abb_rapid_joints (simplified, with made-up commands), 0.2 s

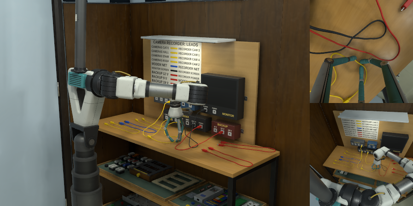R joints 87 54 -94 108 -100 80 49, 489 -190 11, 6 0 -100, -99 -10 -6, 18, tips 0 -25 199, 1 0 196, -18 10 196. Torso joints 303. Base. Camera -1025 -1635 717, 66 71 -23, 73 -68 -1
MoveAbsJ [87.2,53.7,-93.7,107.6,-99.6,80.4,48.9], v10, fine, tool0;
g_MoveTo 17.6;
Set_thumb [0.0,-24.5,199.5];
Set_index [0.8,0.3,196.3];
Set_middle [-17.5,10.1,196.1];
Set_torso [303.0];
Set_base [0.0,0.0,0.0];

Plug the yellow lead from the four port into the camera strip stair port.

MoveAbsJ [87.3,53.8,-93.7,107.6,-99.5,80.6,48.9], v10, fine, tool0;
g_MoveTo 16.8;
Set_thumb [0.0,-24.4,199.5];
Set_index [0.5,0.2,196.1];
Set_middle [-16.1,9.4,195.9];
Set_base [-0.2,0.0,0.0];
